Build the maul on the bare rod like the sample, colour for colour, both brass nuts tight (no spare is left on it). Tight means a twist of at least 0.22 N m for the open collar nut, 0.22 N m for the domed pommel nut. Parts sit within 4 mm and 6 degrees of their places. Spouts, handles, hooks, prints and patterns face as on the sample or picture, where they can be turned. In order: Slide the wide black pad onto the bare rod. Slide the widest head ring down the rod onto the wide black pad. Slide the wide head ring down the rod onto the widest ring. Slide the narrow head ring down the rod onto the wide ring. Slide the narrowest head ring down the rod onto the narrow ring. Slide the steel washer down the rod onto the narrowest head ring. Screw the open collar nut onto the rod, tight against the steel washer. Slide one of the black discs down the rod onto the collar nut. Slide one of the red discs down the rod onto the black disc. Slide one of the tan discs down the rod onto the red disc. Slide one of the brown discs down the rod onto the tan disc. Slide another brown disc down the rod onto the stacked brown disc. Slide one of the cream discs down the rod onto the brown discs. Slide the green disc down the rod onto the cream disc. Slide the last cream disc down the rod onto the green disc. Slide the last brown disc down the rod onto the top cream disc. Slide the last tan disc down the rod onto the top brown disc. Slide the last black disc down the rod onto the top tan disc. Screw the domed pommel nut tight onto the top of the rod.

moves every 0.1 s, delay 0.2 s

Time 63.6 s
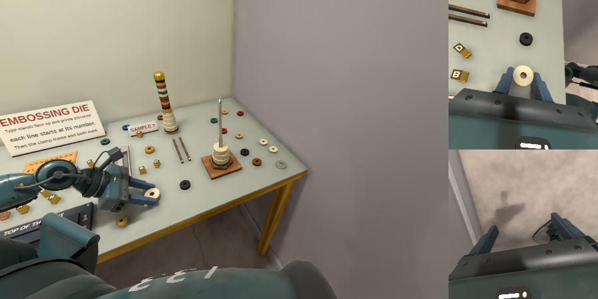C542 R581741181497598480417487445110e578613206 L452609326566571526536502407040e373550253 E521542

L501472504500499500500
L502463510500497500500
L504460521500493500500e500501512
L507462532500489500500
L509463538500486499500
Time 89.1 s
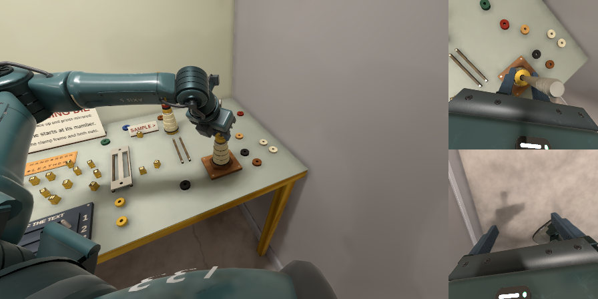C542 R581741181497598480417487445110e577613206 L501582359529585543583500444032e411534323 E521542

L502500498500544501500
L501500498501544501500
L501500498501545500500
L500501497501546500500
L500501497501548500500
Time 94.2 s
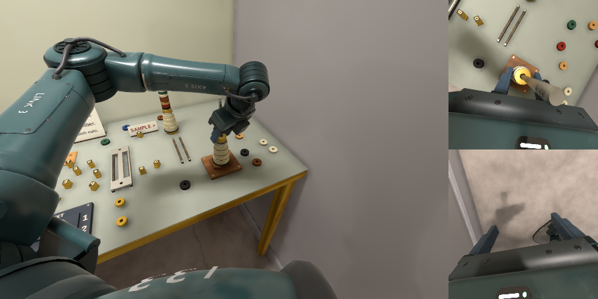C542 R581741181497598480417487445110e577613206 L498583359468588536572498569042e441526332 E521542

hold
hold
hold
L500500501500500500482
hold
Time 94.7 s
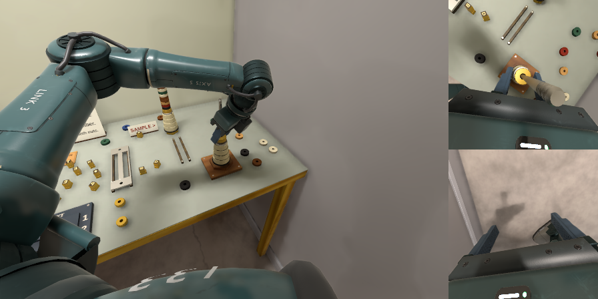C542 R581741181497598480417487445110e577613206 L499583359465588533566498575042e443525332 E521542

hold
hold
L500501500500505500500
L500501500500512500500
L500501501500520500500
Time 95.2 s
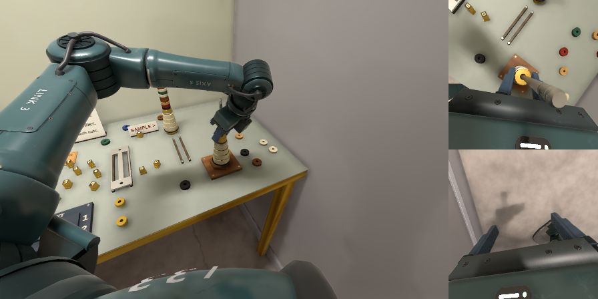C542 R581741181497598480417487445110e577613206 L498582359465588533566498575033e443525332 E521542

L501501501500529500500
L501501501500538500500
L502501501500545501500e465499492
L502501501500548501500
L502501501500549501500
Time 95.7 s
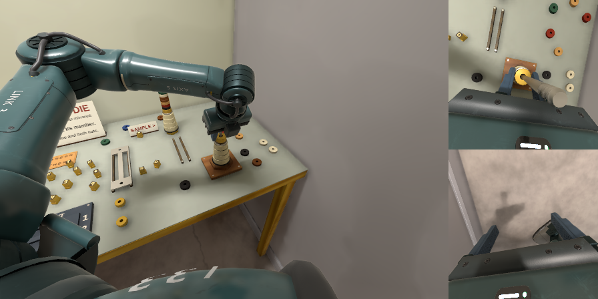C542 R581741181497598480417487445110e577613206 L499582359487587547595498530033e433525330 E521542

L502501500500550501500e461506485
Re501500501 L502501500500550501500
L502501499500549501500
L502501499501546501500
L501501499501544501500
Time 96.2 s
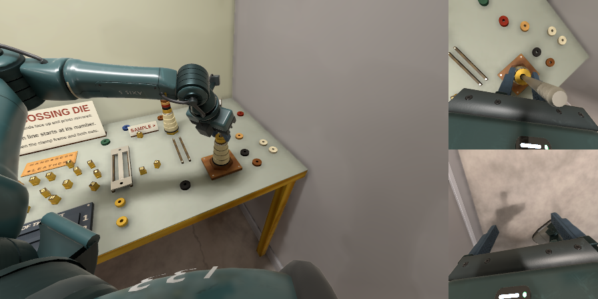C542 R581741181497598480417487445110e577613206 L500583359528587539581500442033e412527323 E521542

L501501499501544501500
L501501498501545501500
L500501498501545500500e508504506
L500501498501547500500
L499501498501549501500
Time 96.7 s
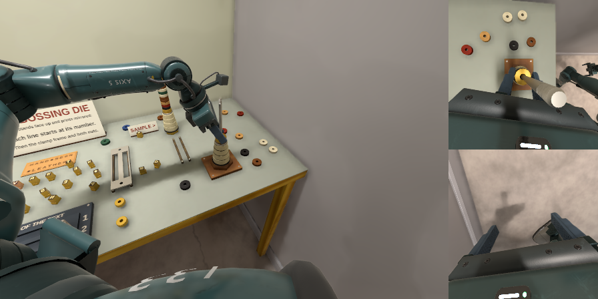C542 R581741181497598480417487445110e577613206 L501583358547588506511501401033e406532320 E521542

L499501499501550500500
L499501499502551500500
L498501499502551500500
L498501499502550500500e542498514
L498501499501546500500
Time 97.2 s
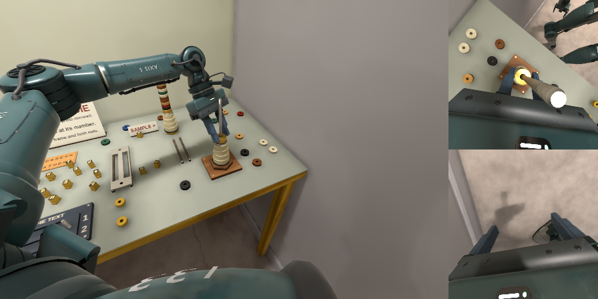C542 R581741181497598480417487445110e576613206 L500583357532589467427501431033e420535328 E521542

L498501500501540500500
L498501500501531500500
L499501501501521500500
L499501501501515500500
L499501501500513500500
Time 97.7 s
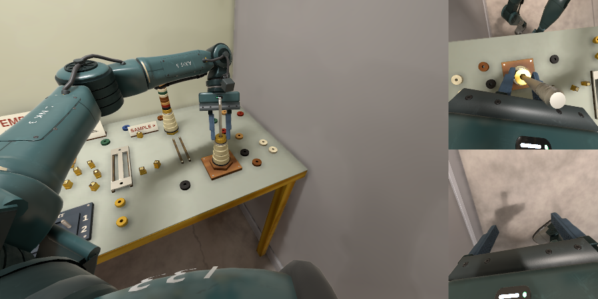C542 R581741181497598480417487445110e576613206 L499583356501589455400500497033e439535333 E521542

L499501501500509500500
L500501500501504500500
hold
hold
L500501501500500500510
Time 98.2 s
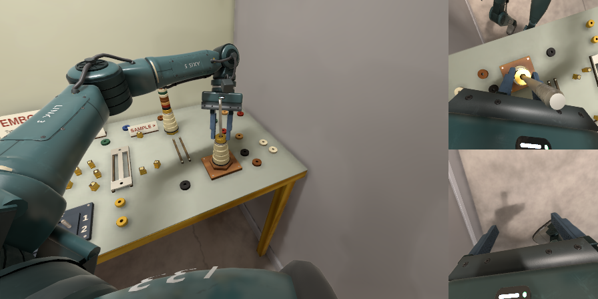C542 R581741181497598480417487445110e576613206 L499583356493589456401499514033e444535333 E521542

L500501501500500500509
L500500500
hold
L500499500500499499500
L501500500500492499500
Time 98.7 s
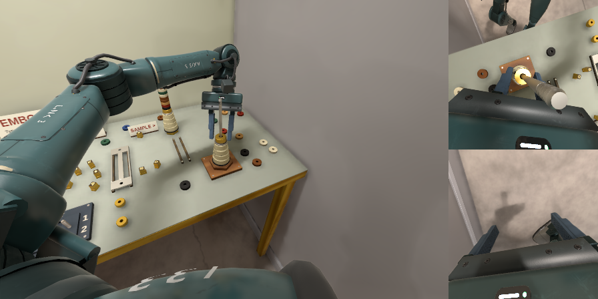C542 R581741181497598480417487445110e576613206 L499584357493589455401499514042e444535333 E521542

L501500500500484500500
L501500500500475500500
L502500500500466500500e472499496
Re504500500 L502500500500458500500
L502499501500453500500
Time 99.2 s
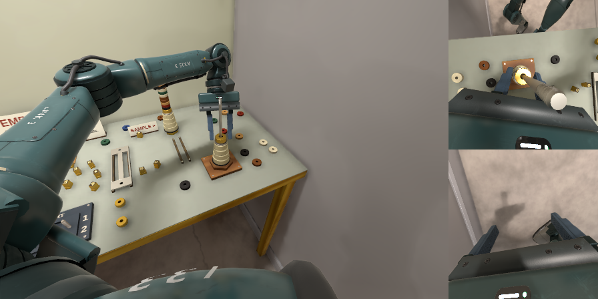C542 R581741181497598480417487445110e576613206 L499584356507589456401500484042e438535333 E521542

L502500502499450499500
L501500502499449499500
L501500502500449500500e463494483
L501499502500450500500
L501499503499452499500
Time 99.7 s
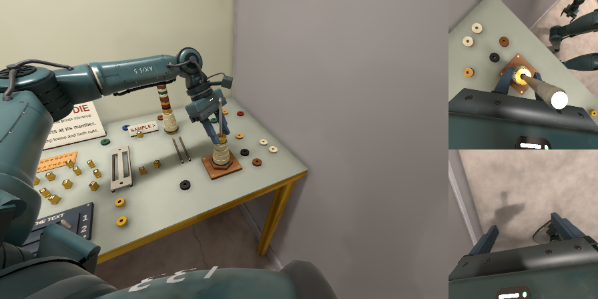C542 R582741181497598480417487445110e577613206 L500583357541589479452502413042e417535326 E521542

L500500503499454499500
L500500502499455500500
L500500502500455500500
L499500502500455500500e505488502
L498500502499455499500
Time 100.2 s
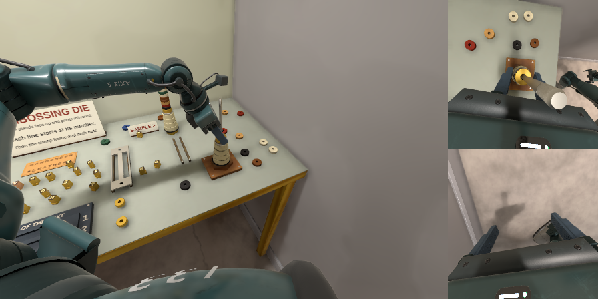C542 R581741181497598480417487445110e577613206 L501583358544588519536502407042e406531320 E521542

L498500502499453500500
L498501502499451500500
L498500501500450500500e535490515
Re504500501 L497500501500450500500
L498499500500449500500
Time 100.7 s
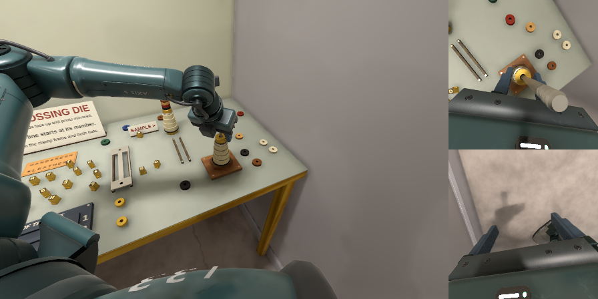C542 R581741181497598480417487445110e576613206 L500583359516588546595500468042e415526324 E521542

L498500499500449499500
L498501499500450499500
L498501499500450500500
L498500498500454500500e532497503
Re499500500 L499500498500460500500e527489500
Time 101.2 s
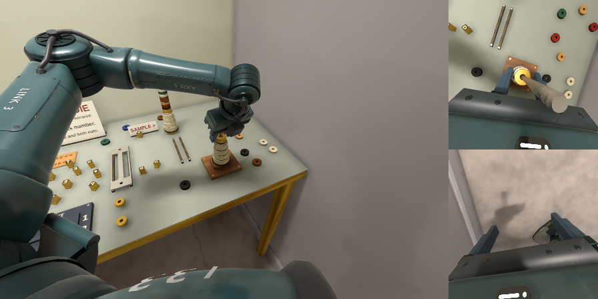C542 R581741181497598480417487445110e577613206 L499583359473588540581498558042e436524331 E521542

L499499499500468500500e521486498
L500500499500476500500
L500500499500483499500e509496499
L500500499500488499500
L500499500500494500500e504496499
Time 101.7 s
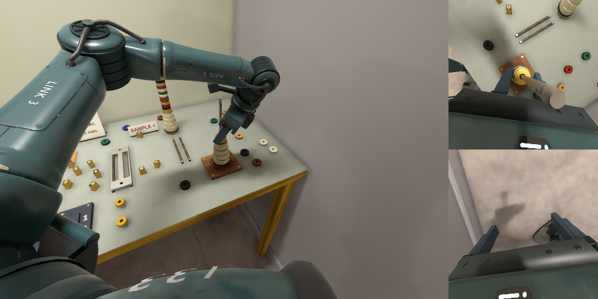C542 R581741181497598480417487445110e577613206 L498583358456588516531498595042e449521331 E521542

hold
L500500500500500500500
hold
L500500500500500500482
hold
hold
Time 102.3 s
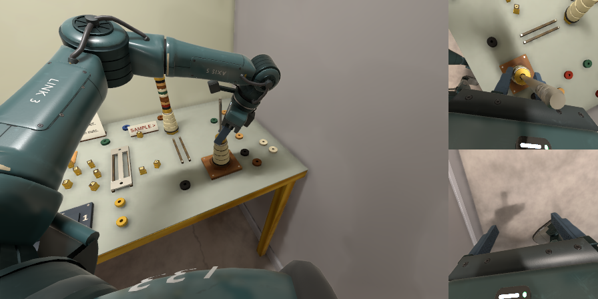C542 R581741181497598480417487445110e577613206 L498583358455588513523498597042e451519331 E521542

hold
L500501500500501500500
L500501500500508500500
L500501501500516500500
L500501502500525500500
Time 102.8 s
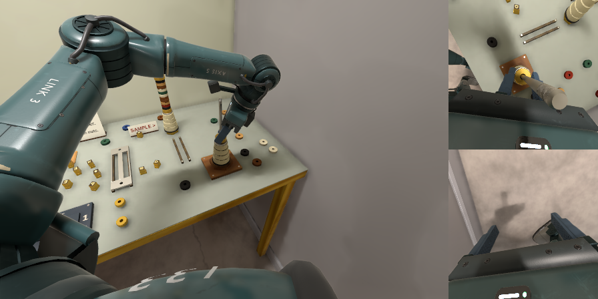C542 R581741181497598480417487445110e577613206 L498583358455588513523498597033e451519331 E521542

L500501502500533500500
L501501502500542500500
L501501502500547500500e470493495
L502501502500549500500
L502501502500550501500
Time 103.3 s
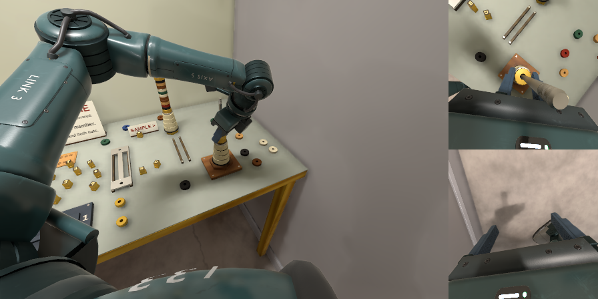C542 R581741181497598480417487445110e577613206 L498583359467588535570498572033e443517330 E521542

L502501502500550501500
L502501501500550500500e458506488
L502501500500550500500
L502501500500549501500
L502501500500547501500
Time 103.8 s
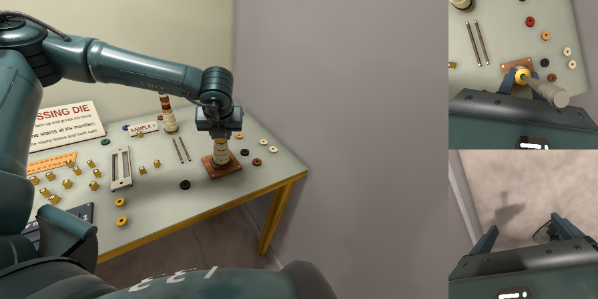C542 R582741182497598480417487445110e577613206 L500583359508588548599499486033e422518325 E521542

L502501499501544500500e479509490
L501501499501543500500
L501501499501543501500
L501501499501542501500
L501501499501542501500
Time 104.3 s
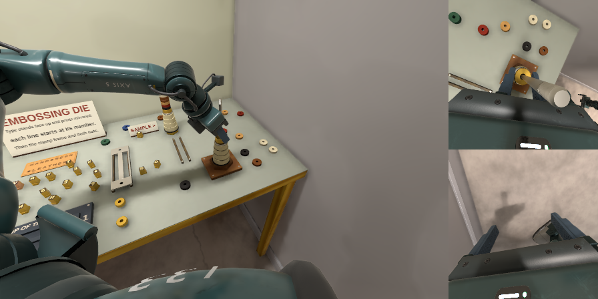C542 R581741181497598480417487445110e577613206 L500583358541588526553501415033e407524319 E521542

L500501499501545501500
L500501498501548500500
L500501498501549500500e527505515
L499501498502550500500
L499501498502551500500
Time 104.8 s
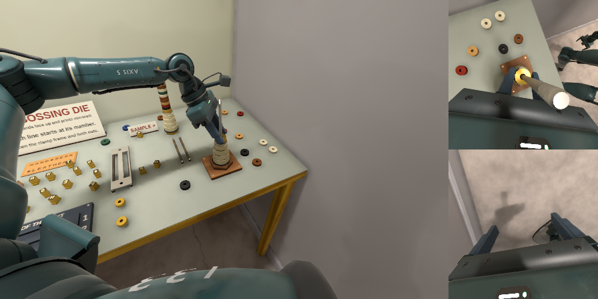C542 R581741181497598480417487445110e577613206 L500583357545588488474501404033e411530323 E521542

L498501499501551500500
L498501499501551500500
L498501499501549500500e542498509
L498501500501542500500
L498501500501534500500
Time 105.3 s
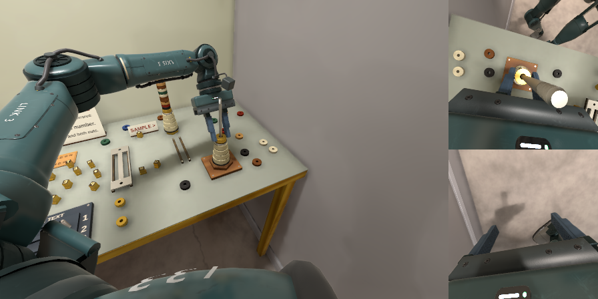C542 R581741181497598480417487445110e577613206 L500584356516589457406501465033e432532331 E521542

L499501500501525500500
L499501500500518500500
L499501500500513500500
L499501500500511500500
hold
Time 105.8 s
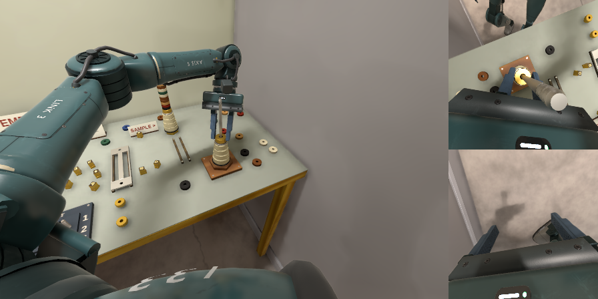C542 R581741181497598480417487445110e577613206 L499584356489589456403500523033e446531333 E521542

L500501500500502500500
hold
hold
L500501500501500500510
L500501500501500500509
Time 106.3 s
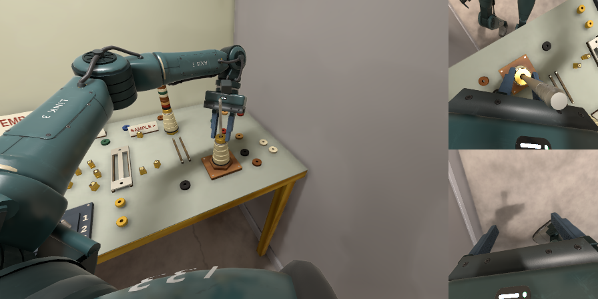C542 R581741181497598480417487445110e577613206 L499584357485589457406499533033e448531333 E521542

hold
hold
L500499500500495500500
L500499500499488500500
L501500500499479500500
